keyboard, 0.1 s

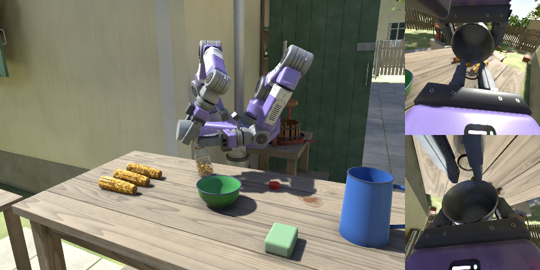R -74 284 1030, -55 83 9, 14 20 -97, 81. L -18 314 1044, -98 2 -19, -19 0 98, 29. Camera 1252, -1 27 96, 100 4 0

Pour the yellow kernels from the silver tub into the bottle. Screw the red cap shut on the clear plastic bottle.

R> a1 w1 k6 q1 l1 x9 L> x5
